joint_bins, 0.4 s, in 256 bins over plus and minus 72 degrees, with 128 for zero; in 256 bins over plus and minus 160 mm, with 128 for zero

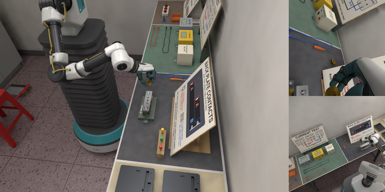R joints 12 46 110 66 -71 -41, 492 -346 173, 27 -7 -96, 60 79 11, 21, tips 16 27 124, 24 64 126, 6 63 125, -10 43 56, -22 42 51. Torso joints 394. Base. Camera 624 -1134 877, -14 69 -71, 99 15 -5

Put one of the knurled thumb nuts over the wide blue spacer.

157 120 79 137 89 85 18 128 128 128 128 128 128 128 128 128 128 128 128 128 128 128 128 128 128 128
